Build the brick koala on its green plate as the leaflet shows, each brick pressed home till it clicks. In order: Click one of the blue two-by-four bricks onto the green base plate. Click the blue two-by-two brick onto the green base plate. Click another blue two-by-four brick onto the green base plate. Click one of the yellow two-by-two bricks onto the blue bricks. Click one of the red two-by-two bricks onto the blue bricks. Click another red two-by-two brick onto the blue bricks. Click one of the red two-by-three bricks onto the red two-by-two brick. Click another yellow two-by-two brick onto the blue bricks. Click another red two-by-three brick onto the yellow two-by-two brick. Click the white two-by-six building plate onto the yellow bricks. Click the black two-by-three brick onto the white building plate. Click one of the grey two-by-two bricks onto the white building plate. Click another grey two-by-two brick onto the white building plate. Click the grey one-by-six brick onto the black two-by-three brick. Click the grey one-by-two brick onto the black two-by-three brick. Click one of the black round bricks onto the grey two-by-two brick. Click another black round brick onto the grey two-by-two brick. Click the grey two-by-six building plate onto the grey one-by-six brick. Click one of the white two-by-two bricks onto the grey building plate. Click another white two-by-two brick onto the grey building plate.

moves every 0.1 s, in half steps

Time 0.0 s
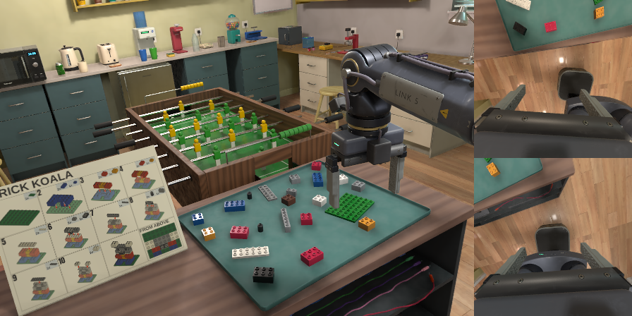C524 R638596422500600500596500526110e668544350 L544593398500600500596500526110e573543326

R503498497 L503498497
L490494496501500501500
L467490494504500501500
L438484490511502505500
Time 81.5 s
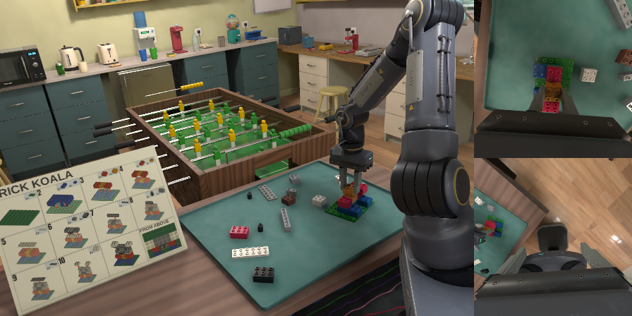C524 R656568466500600500596500472110e645516389 L564645493500600500427500568030e591525452

L502502498
L500504498
L500508498
L500512498
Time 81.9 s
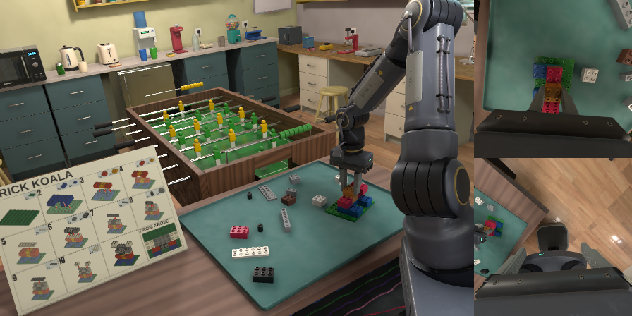C524 R656568466500600500596500472110e645516389 L564646493500600500427500568030e591525453

L500516498
L500516498
hold
hold
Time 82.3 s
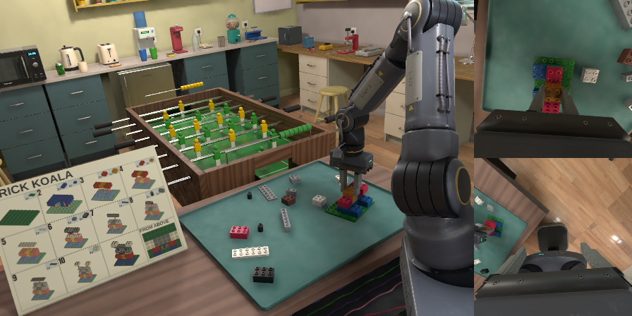C524 R656568466500600500596500472110e644516389 L565646493500600500427500568030e591526454

L500508498500500500534
L500500498
hold
L500498498
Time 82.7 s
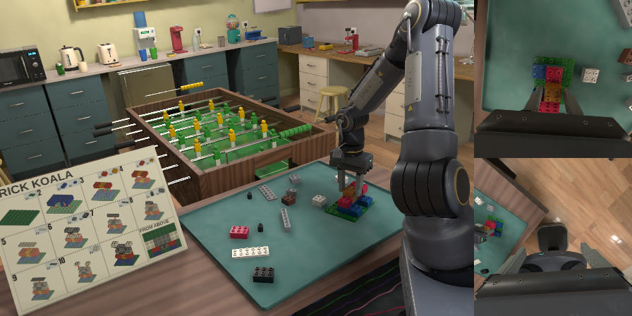C524 R656568467500600500596500472110e644516389 L564647493500600500427500568042e591526453

hold
hold
hold
hold
L500474498
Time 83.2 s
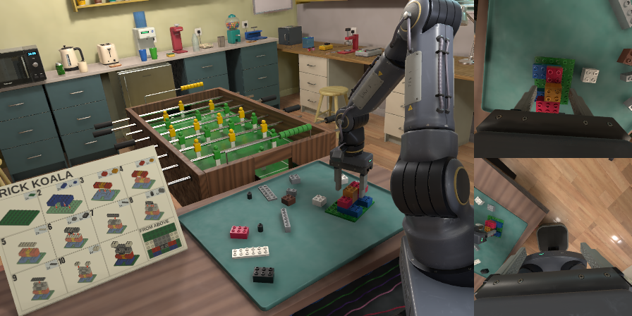C524 R656568466500600500596500472110e645516389 L564646493500600500427500568064e591525453

L493452496500498500500
L460456485500494500500
L422476475500490502500
L398494469500486502500
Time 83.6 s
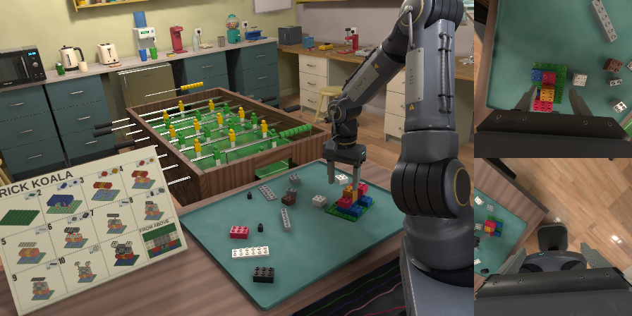C524 R656568466500600500596500472110e645516389 L559639491500600500425500566064e587522448

L392502468500482500500
L389506465500478500500
L391506466500478500500
L389506465500476500500
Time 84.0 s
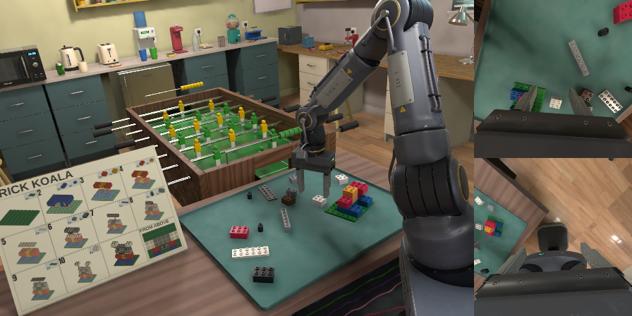C524 R656568466500600500596500472110e645516389 L536640485500600500417500556064e575523452

L389506465500476502500
L391508466500478502500
L390508468502478502500
L388508467502478500500
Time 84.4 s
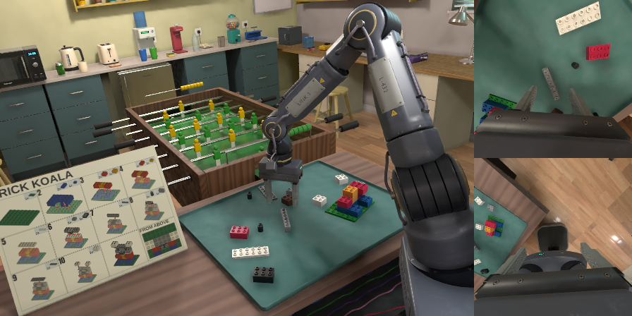C524 R656568466500600500596500472110e645516389 L510642478500600500408500539064e562528456

L391510466500478500500
L397516467500480500500
L403522468500484502500
L424522475502490502500
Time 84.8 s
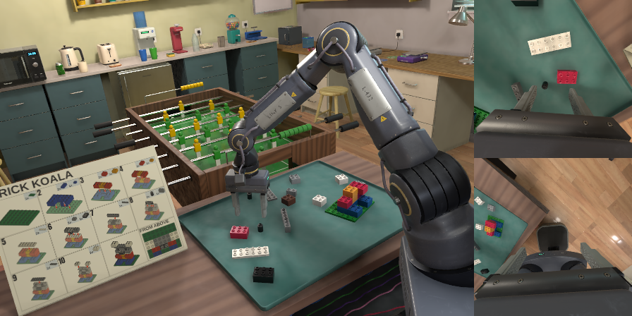C524 R656568466500600500596500472110e645516389 L490645472500600500404500527064e548537461

L450518483
L475510491502498500500
hold
L500498498
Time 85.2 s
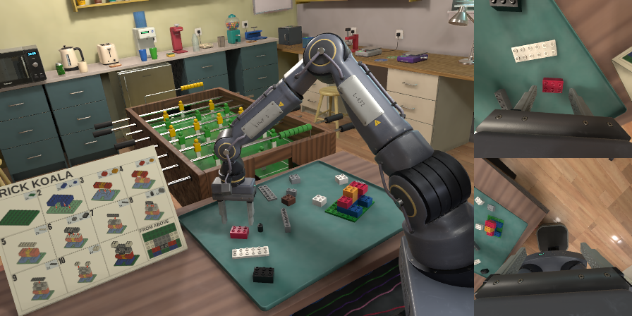C524 R656568466500600500596500472110e645516389 L481648469500600500403500524064e542541462

hold
L500500498
L502516498500496500500
L502534500500494500500
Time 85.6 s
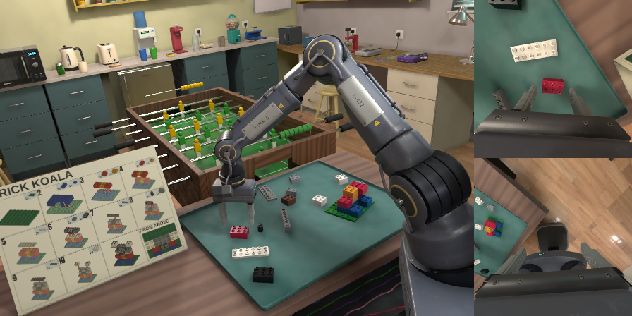C524 R656568466500600500596500472110e645516389 L481651469500600500402500522064e542542463

L502542500
L500538498500498502500
L500522498
hold
